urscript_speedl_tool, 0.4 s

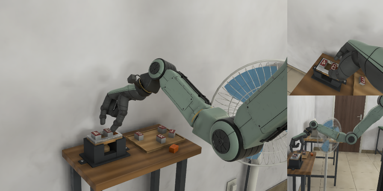R -104 442 1002, -35 90 -25, -64 -3 77, 26, tips 20 25 148, 20 87 150, 8 52 88, -14 49 79. Camera 563, 1 32 95, 100 -3 0

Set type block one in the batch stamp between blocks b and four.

speedl(in_tool([-0.188, -0.031, -0.098, 0.08, -0.91, -0.30]), a=5)
rq_move(198)
set_thumb([0.000, 0.000, 0.000])
set_index([0.000, 0.000, 0.000])
set_middle([0.001, 0.000, 0.003])
set_ring([0.000, 0.000, 0.000])
